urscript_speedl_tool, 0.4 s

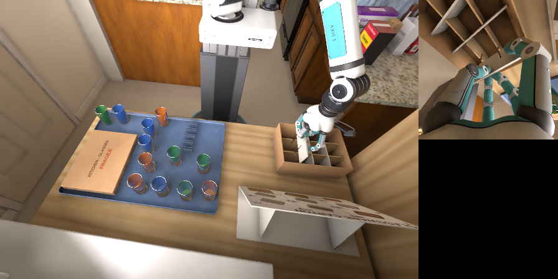R 380 590 427, -2 100 9, -99 -3 11, 4, tips 0 -6 145, 55 -18 147, 7 10 145, -7 10 145, -54 -18 147. Base. Camera 1552, 1 83 56, 100 -2 0

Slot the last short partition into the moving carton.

speedl(in_tool([0.001, -0.002, 0.015, -0.01, 0.12, 0.00]), a=5)
rq_move(255)
set_thumb([0.000, 0.000, 0.000])
set_index([0.000, 0.000, 0.000])
set_middle([0.000, 0.000, 0.000])
set_ring([0.000, 0.000, 0.000])
set_little([0.000, 0.000, 0.000])
set_base([0.000, 0.000, 0.000])
